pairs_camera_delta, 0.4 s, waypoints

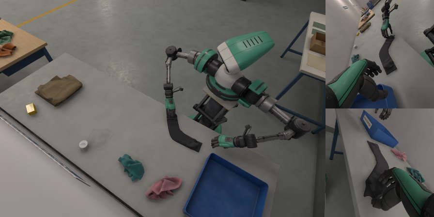R 73 37 1353, -3 68 74, 19 73 -66, 54, tips 15 12 124, 21 81 125, 4 81 125, -13 82 122, -27 84 110. L 365 232 1063, -6 57 82, 90 38 -20, 52, tips 15 -13 124, 21 -81 125, 4 -81 125, -13 -81 121, -27 -83 109. Base. Camera 1161, 5 -57 -82

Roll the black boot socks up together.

R: position x=+3 y=+9 z=+15 rotation rx=+0.1 ry=+0.0 rz=-0.1 grip=+1 thumb thumb_x=+0 thumb_y=+0 thumb_z=+0 index index_x=+0 index_y=+0 index_z=+0 middle middle_x=+0 middle_y=+0 middle_z=+0 ring ring_x=+0 ring_y=+0 ring_z=+0 little little_x=+0 little_y=-1 little_z=+0 | L: position x=+0 y=+0 z=+0 grip=-1 thumb thumb_x=+0 thumb_y=+0 thumb_z=+0 index index_x=+0 index_y=+0 index_z=+0 middle middle_x=+0 middle_y=-1 middle_z=+0 ring ring_x=+0 ring_y=+1 ring_z=+0 little little_x=+0 little_y=+0 little_z=+0 | base forward=+0 left=+0 turn_left=+0.0
